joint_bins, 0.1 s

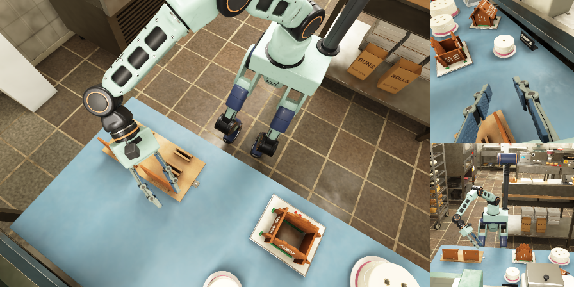R joints 28 52 1 68 52 71 57, 680 -100 202, 33 67 -66, 93 -34 13, 48. Torso joints 305. Base. Camera 729 47 819, -36 -14 -92, -48 88 5

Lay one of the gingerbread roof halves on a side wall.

130 138 123 106 116 145 130 89 128 128 128 128
